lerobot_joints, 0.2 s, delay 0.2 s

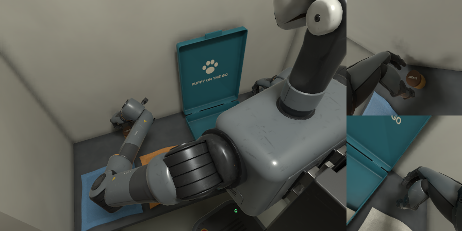R joints -30 25 1 130 12 -64 21, 393 -373 119, 0 0 -100, 98 -21 0, 44, tips 17 17 124, 26 77 125, 6 77 125, -13 40 67. L joints 29 46 -51 93 14 -73 86, 614 261 102, 0 0 -100, -84 -54 0, 74, tips 17 -2 124, 28 -91 125, 6 -92 124, -13 -40 66. Torso joints 753. Base. Camera -96 326 930, 59 -27 -76, -50 -86 -9
{"right_j1.pos": -30.0, "right_j2.pos": 24.5, "right_j3.pos": 1.2, "right_j4.pos": 130.1, "right_j5.pos": 12.1, "right_j6.pos": -63.5, "right_j7.pos": 20.9, "right_grip.pos": 46, "right_thumb_x.pos": 17.1, "right_thumb_y.pos": 16.7, "right_thumb_z.pos": 123.9, "right_index_x.pos": 26.3, "right_index_y.pos": 77.1, "right_index_z.pos": 124.8, "right_middle_x.pos": 5.6, "right_middle_y.pos": 77.2, "right_middle_z.pos": 124.5, "right_ring_x.pos": -13.1, "right_ring_y.pos": 40.1, "right_ring_z.pos": 66.7, "left_j1.pos": 28.6, "left_j2.pos": 45.9, "left_j3.pos": -50.5, "left_j4.pos": 93.5, "left_j5.pos": 14.5, "left_j6.pos": -73.3, "left_j7.pos": 85.7, "left_grip.pos": 77, "left_thumb_x.pos": 16.8, "left_thumb_y.pos": -1.5, "left_thumb_z.pos": 123.5, "left_index_x.pos": 27.6, "left_index_y.pos": -91.4, "left_index_z.pos": 124.6, "left_middle_x.pos": 5.6, "left_middle_y.pos": -91.9, "left_middle_z.pos": 124.3, "left_ring_x.pos": -13.1, "left_ring_y.pos": -40.2, "left_ring_z.pos": 66.4, "t1.pos": 752.7, "forward.pos": 0.0, "left.pos": 0.0, "turn_left.pos": 0.0}

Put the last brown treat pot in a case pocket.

{"right_j1.pos": -29.9, "right_j2.pos": 24.5, "right_j3.pos": 1.2, "right_j4.pos": 130.0, "right_j5.pos": 12.1, "right_j6.pos": -63.6, "right_j7.pos": 20.9, "right_grip.pos": 46, "right_thumb_x.pos": 17.2, "right_thumb_y.pos": 16.8, "right_thumb_z.pos": 123.9, "right_index_x.pos": 26.4, "right_index_y.pos": 77.2, "right_index_z.pos": 124.8, "right_middle_x.pos": 5.6, "right_middle_y.pos": 76.4, "right_middle_z.pos": 124.4, "right_ring_x.pos": -13.3, "right_ring_y.pos": 40.0, "right_ring_z.pos": 66.1, "left_j1.pos": 28.8, "left_j2.pos": 45.1, "left_j3.pos": -50.8, "left_j4.pos": 92.3, "left_j5.pos": 14.0, "left_j6.pos": -73.0, "left_j7.pos": 86.2, "left_grip.pos": 76, "left_thumb_x.pos": 16.7, "left_thumb_y.pos": -1.4, "left_thumb_z.pos": 123.4, "left_index_x.pos": 27.8, "left_index_y.pos": -91.8, "left_index_z.pos": 124.6, "left_middle_x.pos": 5.6, "left_middle_y.pos": -91.7, "left_middle_z.pos": 124.3, "left_ring_x.pos": -13.2, "left_ring_y.pos": -40.4, "left_ring_z.pos": 66.4, "t1.pos": 752.7, "forward.pos": 0.0, "left.pos": 0.0, "turn_left.pos": 0.0}
